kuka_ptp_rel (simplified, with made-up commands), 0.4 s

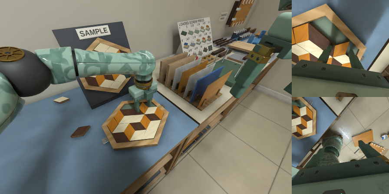R joints 151 59 -94 121 -103 136 -165, 379 -257 280, 0 0 -100, 0 -100 0, 110. L joints 116 2 -109 70 133 -92 126, 573 -19 38, 0 2 -100, 54 -84 -1, 55. Torso joints 183. Base. Camera 223 -6 419, 73 -5 -68, -7 -100 0

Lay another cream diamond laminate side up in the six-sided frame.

L: PTP_REL {A1 2.76, A2 7.73, A3 0.73, A4 9.00, A5 0.04, A6 -0.93, A7 -1.62}
